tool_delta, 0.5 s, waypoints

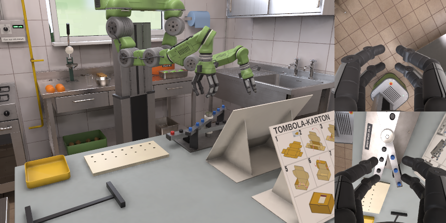R 170 313 1238, 0 100 0, 71 0 -70, 40, tips 18 -28 147, 18 28 147, -18 28 147, -18 -28 147. L 531 418 1701, 33 94 -4, -8 -1 -100, 18, tips 18 17 146, 18 -17 147, -18 -17 147, -18 17 147. Base. Camera 554, 0 31 95, 100 1 0

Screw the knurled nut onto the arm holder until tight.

R408515476500500456501t500501500i500500500m500500500r500500500 L500500500500500500500t500500500i500500500m500501499r500499500 B500500500
